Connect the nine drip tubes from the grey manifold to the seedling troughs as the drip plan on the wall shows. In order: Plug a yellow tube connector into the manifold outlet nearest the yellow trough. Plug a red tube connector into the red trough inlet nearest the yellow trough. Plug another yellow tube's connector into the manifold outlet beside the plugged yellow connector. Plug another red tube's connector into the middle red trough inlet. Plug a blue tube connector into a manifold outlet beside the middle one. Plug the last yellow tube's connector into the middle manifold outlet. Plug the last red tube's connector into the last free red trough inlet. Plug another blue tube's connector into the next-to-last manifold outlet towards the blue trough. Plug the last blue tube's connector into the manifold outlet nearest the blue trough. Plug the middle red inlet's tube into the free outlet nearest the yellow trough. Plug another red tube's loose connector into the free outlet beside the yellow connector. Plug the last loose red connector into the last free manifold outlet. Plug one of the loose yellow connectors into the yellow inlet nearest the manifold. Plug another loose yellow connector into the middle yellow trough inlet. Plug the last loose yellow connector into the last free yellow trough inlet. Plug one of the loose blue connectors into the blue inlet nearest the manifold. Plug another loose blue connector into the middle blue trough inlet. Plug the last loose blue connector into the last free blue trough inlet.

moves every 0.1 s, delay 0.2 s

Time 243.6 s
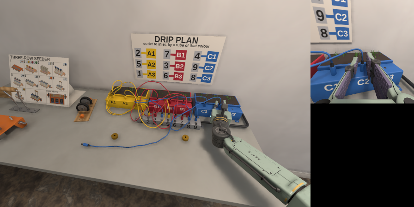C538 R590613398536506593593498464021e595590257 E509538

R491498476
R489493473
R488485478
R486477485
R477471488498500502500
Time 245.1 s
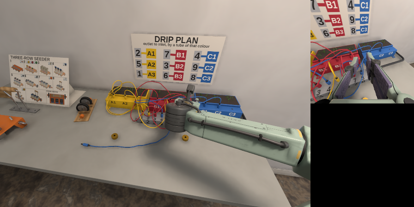C538 R540590372542545578588500453021e588552274 E509538

R435497487485518512500e444481566
R435499487487519513500e444492559
R435501487487519514500e442485545
R436502488488519514500e445486534
R436503488490520515500e450498532
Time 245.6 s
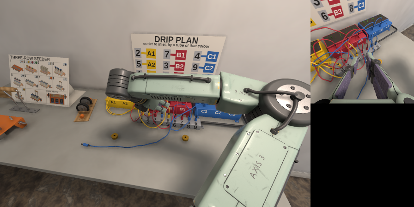C538 R506589364550572548569500428021e562544310 E509538

R435506488491521517500e454509530
R436507489492521518500e459512525
R436509489493520518500e464514521
R437511489495521518500e468515518
R438515490497521519500e473516515
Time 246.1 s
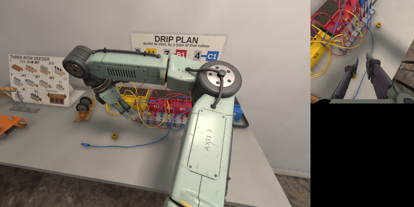C538 R475590358540590518542500409021e536543326 E509538

R438517491498521519500e477517512
R438521491499522519500e480518511
R440526492501522518500e483520510
R449530494502518515500
R461533495502513510500e487527509
